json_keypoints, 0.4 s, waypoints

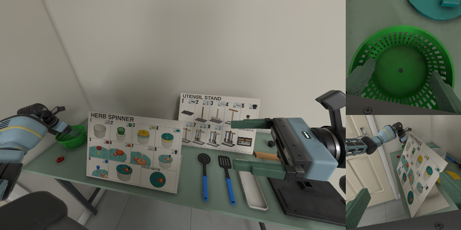R 426 -34 347, -2 96 -28, 100 3 5, 110. L 462 762 66, 37 1 -93, 2 -100 0, 86. Base. Head 21 34. Camera 197 32 547, 77 30 -56, 36 -93 0
{"right": {"points": [428.0, -149.1, 380.3, 361.2, -35.9, 343.6, 491.0, -31.9, 350.0]}, "left": {"points": [417.9, 761.0, 177.2, 463.3, 708.8, 65.7, 460.9, 814.8, 65.6]}, "base": [0.0, 0.0, 0.000], "head": [0.373, 0.596]}

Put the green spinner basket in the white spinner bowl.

{"right": {"points": [428.0, -149.2, 380.3, 361.2, -35.9, 343.6, 490.9, -31.9, 350.1]}, "left": {"points": [417.2, 760.2, 169.3, 463.0, 700.5, 57.7, 459.3, 822.4, 57.6]}}
